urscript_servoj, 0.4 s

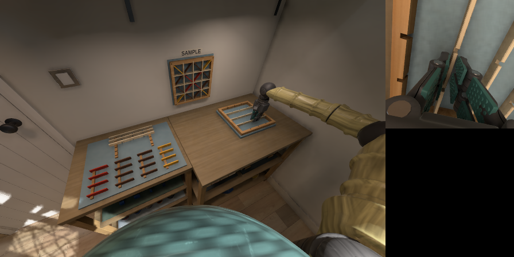R joints 88 63 85 83 88 82 -86, 804 -543 846, 3 -2 -100, 96 30 2, 13. Torso joints 605. Base. Camera 132 -10 1457, 71 -8 -70, -11 -99 0
servoj([1.5291, 1.1002, 1.4830, 1.4557, 1.5321, 1.4273, -1.5089])
rq_move(225)
set_torso([0.605])
set_base([0.000, 0.000, 0.0000])

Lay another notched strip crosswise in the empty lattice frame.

servoj([1.5760, 1.0985, 1.4862, 1.4946, 1.5455, 1.4740, -1.4711])
set_base([0.000, 0.000, -0.0003])
